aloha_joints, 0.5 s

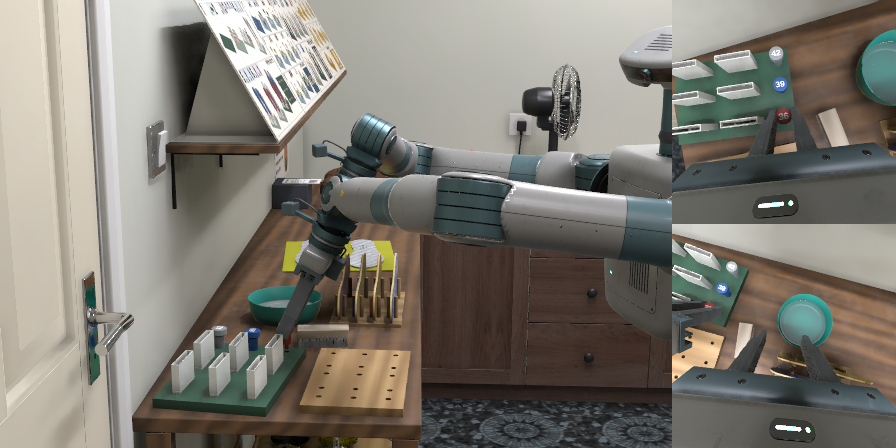R joints 88 50 -69 116 73 -101 71, 634 -283 948, 42 -7 -91, -16 -99 0, 64. L joints 101 5 -101 82 80 -68 59, 716 -111 871, 39 -16 -91, -37 -93 0, 26. Torso joints 562. Base. Camera 931 1588 1446, -17 -96 -22, -98 18 -1
[1.758, 0.088, -1.763, 1.430, 1.404, -1.179, 1.028, 0.20, 1.529, 0.867, -1.197, 2.033, 1.268, -1.763, 1.231, 0.50, 0.562, 0.000, 0.000, 0.000]

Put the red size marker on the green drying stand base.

[1.735, 0.088, -1.773, 1.432, 1.382, -1.164, 1.029, 0.01, 1.529, 0.867, -1.197, 2.032, 1.268, -1.763, 1.231, 0.50, 0.562, 0.000, 0.000, 0.000]
